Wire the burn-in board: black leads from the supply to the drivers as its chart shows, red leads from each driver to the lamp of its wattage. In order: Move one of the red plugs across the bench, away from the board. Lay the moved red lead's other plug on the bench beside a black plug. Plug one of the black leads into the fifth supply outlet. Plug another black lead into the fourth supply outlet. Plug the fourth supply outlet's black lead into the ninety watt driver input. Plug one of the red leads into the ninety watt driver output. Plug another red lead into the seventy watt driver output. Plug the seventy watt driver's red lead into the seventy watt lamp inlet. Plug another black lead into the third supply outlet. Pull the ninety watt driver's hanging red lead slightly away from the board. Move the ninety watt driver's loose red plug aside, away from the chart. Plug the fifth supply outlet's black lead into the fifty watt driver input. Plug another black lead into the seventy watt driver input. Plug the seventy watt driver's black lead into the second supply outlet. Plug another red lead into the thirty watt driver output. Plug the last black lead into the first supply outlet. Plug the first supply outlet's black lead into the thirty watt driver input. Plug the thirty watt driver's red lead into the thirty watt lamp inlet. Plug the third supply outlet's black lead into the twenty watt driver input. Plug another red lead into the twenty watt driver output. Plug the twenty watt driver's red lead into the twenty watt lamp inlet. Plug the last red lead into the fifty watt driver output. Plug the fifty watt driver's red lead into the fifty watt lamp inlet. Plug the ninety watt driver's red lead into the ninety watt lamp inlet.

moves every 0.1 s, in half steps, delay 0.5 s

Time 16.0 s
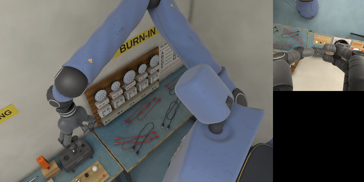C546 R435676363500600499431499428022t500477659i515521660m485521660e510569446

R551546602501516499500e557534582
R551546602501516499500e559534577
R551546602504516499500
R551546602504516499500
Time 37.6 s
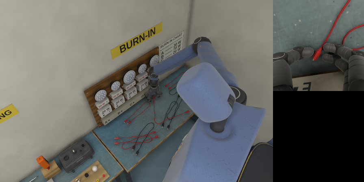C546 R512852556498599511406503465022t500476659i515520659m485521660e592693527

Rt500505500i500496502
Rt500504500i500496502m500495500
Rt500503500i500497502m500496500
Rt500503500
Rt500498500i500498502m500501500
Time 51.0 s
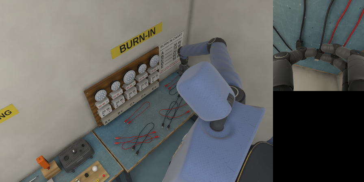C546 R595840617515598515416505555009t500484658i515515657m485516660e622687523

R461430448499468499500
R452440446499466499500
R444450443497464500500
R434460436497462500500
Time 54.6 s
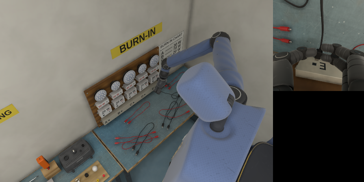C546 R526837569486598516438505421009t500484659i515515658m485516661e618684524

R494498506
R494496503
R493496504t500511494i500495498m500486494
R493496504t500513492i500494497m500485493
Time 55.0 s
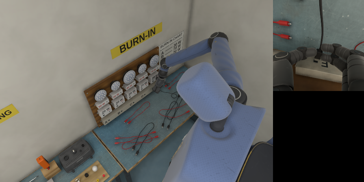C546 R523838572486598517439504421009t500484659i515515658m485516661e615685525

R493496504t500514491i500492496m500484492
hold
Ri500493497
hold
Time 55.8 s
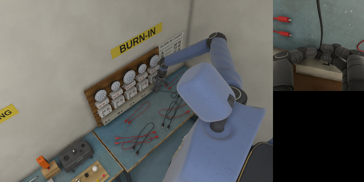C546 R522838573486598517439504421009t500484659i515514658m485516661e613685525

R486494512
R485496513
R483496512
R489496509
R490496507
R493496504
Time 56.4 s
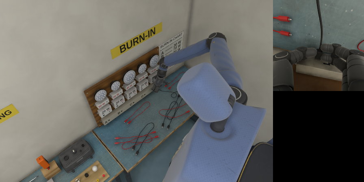C546 R522838574486598517439505421008t500485658i515514658m485517661e612685525

R496496499
R499496496
R499496496
R499496496
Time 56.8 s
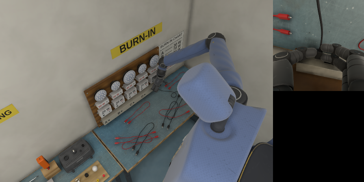C546 R521838575486598517439505421008t500485658i515515657m485517661e612685526

hold
hold
Rt500512492i500495498m500486493
Rt500504496i500499500m500494496
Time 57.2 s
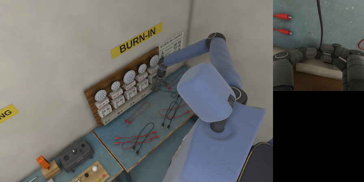C546 R521838575486598517438505421008t500484658i515514657m485516661e612685525

Rt500495499i500506502m500503498
Rt500492500i500508502m500507499
Rt500491501i500509503m500507500
Rt500494501
Rt500498500i500502501m500502500
hold
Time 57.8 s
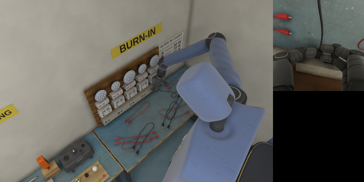C546 R521838574486598517438505421013t500482658i515517658m485517660e612685525

R504494493t500501500
R508490489e503496500
R518482478e513490498
R526472467
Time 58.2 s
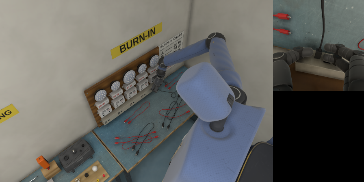C546 R521838574486598517439505421026t500475658i515523660m485523660e612685525

R542464460500494500500
R556462459500484500500
R570462468499472499500
R582466476499458499500
R587470484499448499500
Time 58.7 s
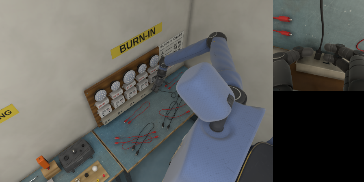C546 R524835571486598517439505421025t500476659i515523660m485523660e617683525

R588472490499442499500
R583474494499440499500
R579478496499440499500
R575482497500440500500
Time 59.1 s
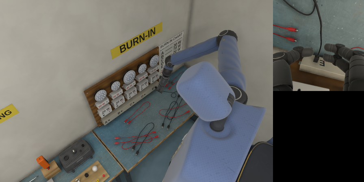C546 R538828564483598514455505411025t500476659i515523660m485523660e635679520

R574488499500438500500
R572492497499438499500
R571494496499438499500
R571498496500440500500
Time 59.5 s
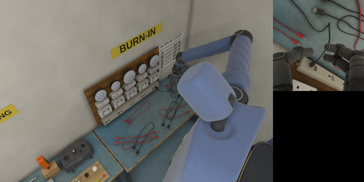C546 R553823563480598507490505401025t500476659i515523660m485523660e651677512

R571502496500440500500
R569506497501440499500
R569510497501438499500
R571516496499440499500
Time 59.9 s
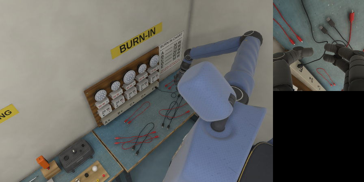C546 R570821562479598497539505408025t500476659i515523660m485523660e660676508

R572520495499440499500
R572526495501440499500
R572532495501442499500
R566538495500448500500
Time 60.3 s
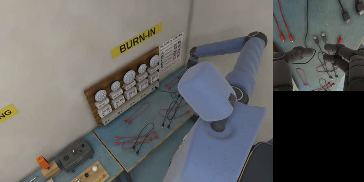C546 R583823562481598490571506429025t500476659i515523660m485523660e663676505

R555544495500456500500
R541548495501464499500
R524546495501474499500
R511538497501484499500
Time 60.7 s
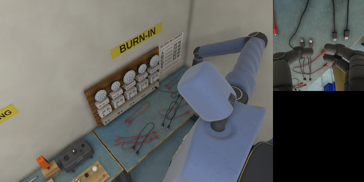C546 R600829561488598483595506470025t500476659i515523660m485523660e663677506

R503526497
R503512497500498500500
hold
hold
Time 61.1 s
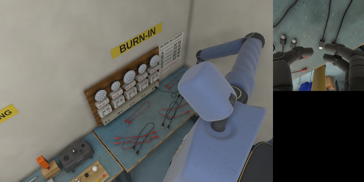C546 R609839561493598480600506497025t500476659i515523660m485523660e658679508

hold
hold
R491514497501502499500
R486532497
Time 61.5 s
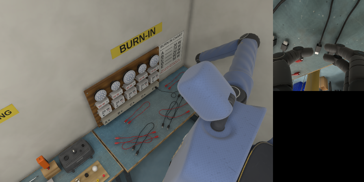C546 R610844561494598479600506500025t500476659i515523660m485523660e655681510

R489532497
R497522500
R500508497
R497500497e494516500
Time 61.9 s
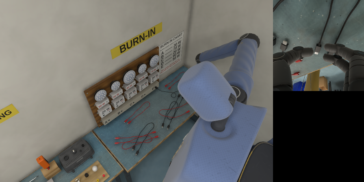C546 R609845561494598480600506500025t500476659i515523660m485523660e654681510

R484500499m500500501e489518503
R473498502501500501500e480514509
R468498505e475510512
R475500503e478510509
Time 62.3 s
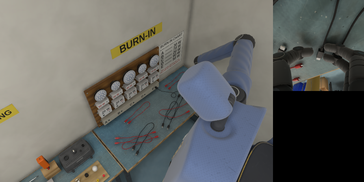C546 R608850561495598480600505499025t500476659i515523660m485522659e650684513

R490498499e485504505
R506498494
R511500491
R508504491
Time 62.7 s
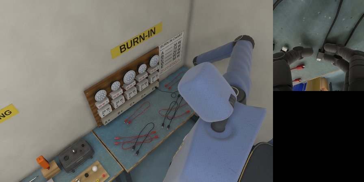C546 R604850562495598480600505499025t500476659i515523660m485523660e649685513

R504508496
R501512496
hold
R497508497i500504505
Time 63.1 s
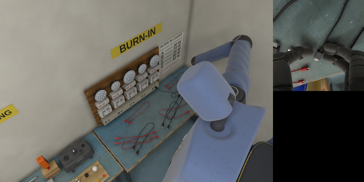C546 R603851562494598480600506500024t500476659i515522659m485523660e648685513

Ri500505506
Ri500506506
Rt500504500i500502505m500496500
R497502497t500505500i500500504m500495500
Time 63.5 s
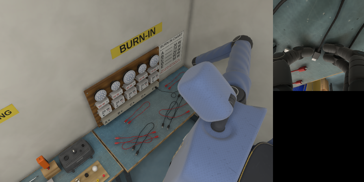C546 R604852561495598481600505499023t500476659i515520656m485523660e648686513

R494498497t500505500i500499504m500495500
R494502497t500504500i500499503m500495500
R494510497t500503500i500498502m500495500
Rt500503500m500495500
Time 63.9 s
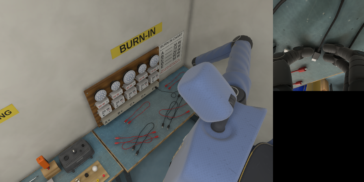C546 R604852561495598481600505499022t500476659i515520656m485522660e648686513

R493510496t500498500m500500499
Rm500501500
hold
Rt500499500i500504503
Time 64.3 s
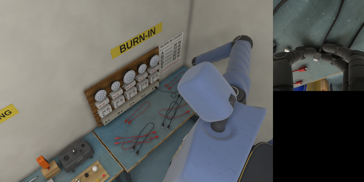C546 R604852561495598481600505499013t500482659i515519657m485516660e648686513

Rt500502499i500502503m500498499
Rt500504499i500501503m500497499
Rt500505498i500499503m500496498
hold
hold
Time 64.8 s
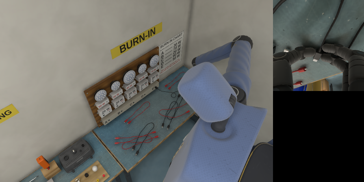C546 R604852561495598482600504499015t500480658i515519656m485516660e648686513

R494504497t500504498i500498503m500495498
R494500497t500509495i500494501m500492496
R494496497t500512493i500491499m500489494
R493490496t500512493m500488494
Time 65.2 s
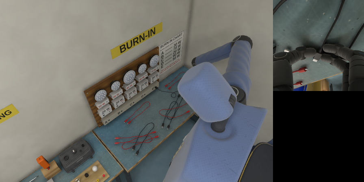C546 R604852561495598482600504499013t500483658i515520656m485516660e648686514

R491468494499502501500t500513493i500493499m500487494
R490442493499506501500t500512494i500495499m500488495
R489418492499512501500t500509495i500497500m500490496
R487404493500520500500t500511494i500496499m500488495
R483390495500528500500t500512493i500494498m500486494
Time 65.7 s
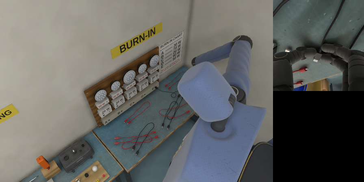C546 R603852561495598481600505499010t500484658i515515656m485516660e648686513

R477386492499534501500t500514492i500492497m500485493
R470388491499538501500
R460392489499540501500
R450398488499542501500m500484492
